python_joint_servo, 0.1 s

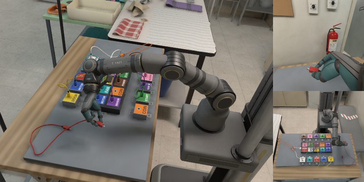R joints -16 52 -22 60 -109 -91 123, 520 205 130, -59 36 -72, 52 86 1, 3, tips 12 28 104, 13 51 105, 6 37 57. Torso joints 524. Base. Camera 348 775 780, 6 -77 -63, -99 -15 9
arm.servo_j([-0.281, 0.912, -0.379, 1.054, -1.910, -1.582, 2.147])
arm.gripper.move(0.003)
arm.move_thumb(0.012, 0.028, 0.104)
arm.move_index(0.013, 0.051, 0.105)
arm.move_middle(0.006, 0.037, 0.057)
torso.move(0.524)
base.move(0.000, 0.000, 0.000)

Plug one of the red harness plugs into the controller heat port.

arm.servo_j([-0.270, 0.819, -0.452, 1.033, -2.016, -1.611, 2.026])
arm.gripper.move(0.000)
arm.move_thumb(0.013, 0.031, 0.103)
arm.move_index(0.014, 0.047, 0.104)
arm.move_middle(0.006, 0.037, 0.056)
